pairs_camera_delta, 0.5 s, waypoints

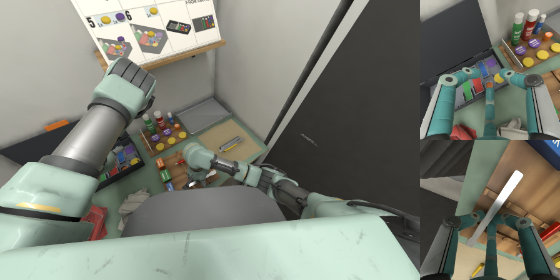R -52 189 715, 0 57 82, -50 -71 49, 14, tips 0 -20 147, 9 9 143, -8 9 144. L -403 51 595, -27 -22 94, 85 -52 12, 39, tips 0 28 147, 24 -14 146, -24 -14 146. Base. Head -5 55. Camera 1532, 0 -57 -82

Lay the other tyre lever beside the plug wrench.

R: position x=+27 y=-40 z=-1 rotation rx=+0.0 ry=-0.2 rz=-0.4 grip=-14 thumb thumb_x=+0 thumb_y=+17 thumb_z=-8 index index_x=-3 index_y=-10 index_z=-3 middle middle_x=+4 middle_y=-12 middle_z=-4 | L: position x=+0 y=+0 z=+0 rotation rx=+0.1 ry=+0.0 rz=+0.0 thumb thumb_x=+0 thumb_y=+0 thumb_z=+0 index index_x=+0 index_y=+0 index_z=+0 middle middle_x=+1 middle_y=+0 middle_z=+0 | base forward=+0 left=+0 turn_left=+0.0
